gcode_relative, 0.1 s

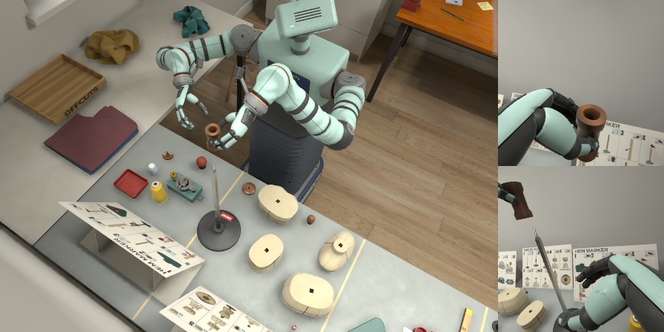R 548 -88 388, 3 83 -56, 100 -4 0, 49, tips 13 9 104, 18 71 105, 3 70 105. L 652 67 535, 43 -64 -64, -83 -56 0, 23, tips 13 -21 104, 17 -57 105, 3 -56 105. Base. Camera 1063 429 1263, -45 -28 -85, -57 82 3

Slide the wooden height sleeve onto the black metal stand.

T1 G91 G1 X0.3 Y0.1 Z-0.1 A0.0 B0.0 C0.0 S49.8
T2 G91 G1 X9.5 Y5.6 Z-5.6 A0.0 B0.0 C0.0 S8.8
